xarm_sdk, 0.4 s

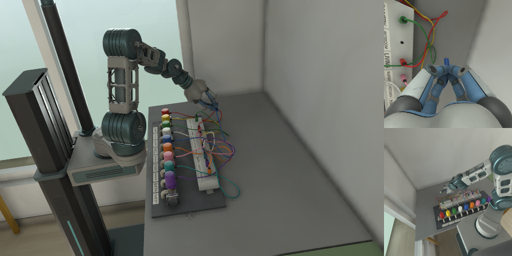R 494 140 165, 62 10 -78, 68 -57 47, 1, tips 0 -9 160, 10 0 161, 0 11 160, -12 0 160. Base. Camera 291 -1046 782, 7 85 -52, 98 -14 -10
arm.set_servo_cartesian([494.3, 139.7, 164.6, 149.0, -25.2, 64.2])
arm.set_gripper_position(7)
arm.move_thumb(0.0, -9.4, 159.9)
arm.move_index(9.9, 0.0, 160.9)
arm.move_middle(0.0, 11.0, 160.2)
arm.move_ring(-11.6, 0.0, 160.1)
base.move(0.0, 0.0, 0.0)

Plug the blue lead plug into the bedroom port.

arm.set_servo_cartesian([454.9, 160.9, 164.4, 141.8, 1.6, 95.2])
arm.set_gripper_position(0)
arm.move_thumb(0.0, 1.2, 154.4)
arm.move_index(-5.4, 0.0, 153.2)
arm.move_middle(0.0, -3.2, 152.8)
arm.move_ring(3.1, 0.0, 152.8)
